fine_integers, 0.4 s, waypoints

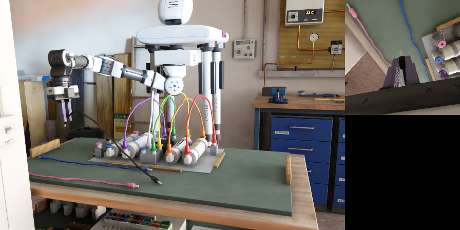R 803 -238 205, 5 8 -100, -98 22 -3, 13. Base. Camera 1785 527 429, -93 -32 -18, -32 95 -2
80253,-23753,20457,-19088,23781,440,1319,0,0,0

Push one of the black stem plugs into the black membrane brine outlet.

73206,-31982,25464,-17468,21980,3424,37,-1,3,-1
